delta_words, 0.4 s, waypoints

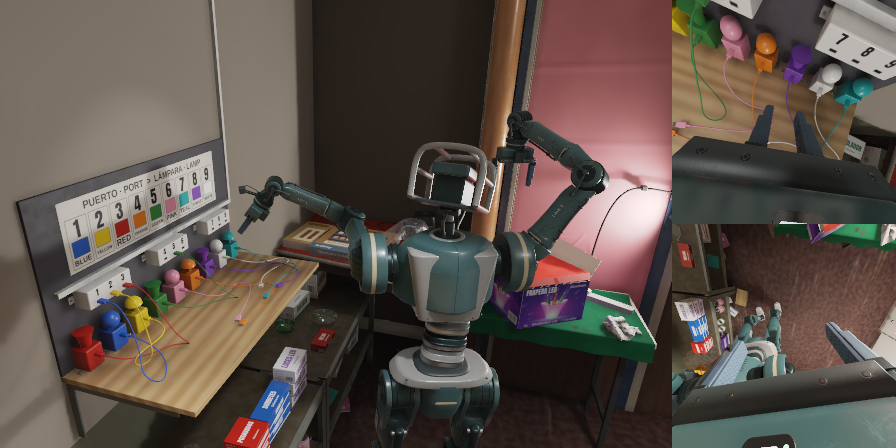R 597 413 1504, 0 100 0, 100 0 3, 110. L -340 606 1563, -59 80 7, 12 0 99, 30. Base. Camera 827, 0 35 94, 100 0 0

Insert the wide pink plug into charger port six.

R right 0 L right 3 down 23 near 70 ccw 25 tipright 1 B500500500
